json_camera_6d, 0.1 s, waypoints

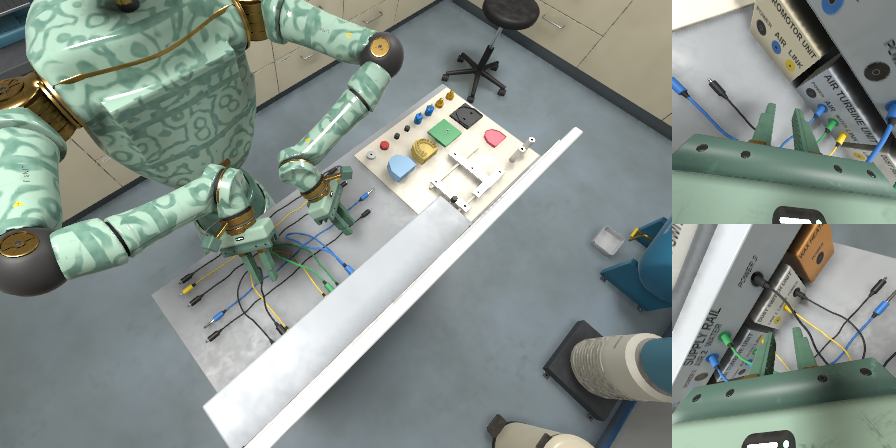R -150 111 692, 31 87 37, -94 22 27, 25. L 31 4 828, 58 63 52, -21 73 -66, 25. Base. Camera 855, 4 -42 -91
{"right": {"position": [-0.150, 0.111, 0.692], "rotation": [-0.156, 0.436, -0.886, -0.937, 0.219, 0.273], "gripper": 0.025}, "left": {"position": [0.031, 0.004, 0.828], "rotation": [0.791, -0.269, -0.549, -0.209, 0.726, -0.656], "gripper": 0.025}, "base": [0.000, 0.000, 0.000]}

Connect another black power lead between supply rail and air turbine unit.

{"right": {"position": [-0.233, 0.158, 0.696], "rotation": [-0.365, 0.361, -0.858, -0.925, -0.247, 0.289], "gripper": 0.025}, "left": {"position": [0.043, -0.020, 0.840], "rotation": [0.755, -0.489, -0.437, 0.222, 0.818, -0.531], "gripper": 0.025}, "base": [-0.001, 0.000, 0.000]}
